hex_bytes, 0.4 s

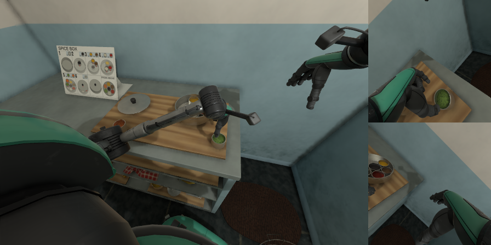R 341 250 342, 0 100 0, 10 0 100, 96, tips 15 -12 123, 21 106 124, 4 106 125, -13 107 122, -28 104 102. L 124 401 341, 0 100 1, -52 0 -85, 40, tips 15 -9 124, 15 -84 125, 6 -43 74, -10 -40 66, -21 -39 60. Base. Camera 505, -4 73 68, 100 5 0

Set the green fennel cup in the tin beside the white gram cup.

80080080080080080000080080080080080080080080080080080080080080080087986A8857FC80D7EC93B800800800800800800800800800800800800800800800800800800
